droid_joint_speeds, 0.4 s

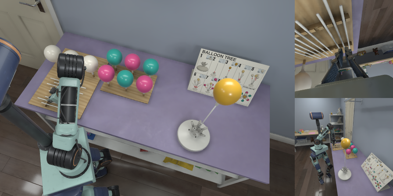R joints -59 42 26 129 103 22 11, -79 464 72, -55 39 -74, -57 -82 0, 10. Torso joints 377. Base. Camera 244 -297 1225, 19 45 -87, 95 -31 5

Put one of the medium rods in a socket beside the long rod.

[-0.10, 0.19, -0.13, -0.05, 0.27, 0.08, -0.35, 0.93, 0.000, 0.000, 0.000, 0.000]
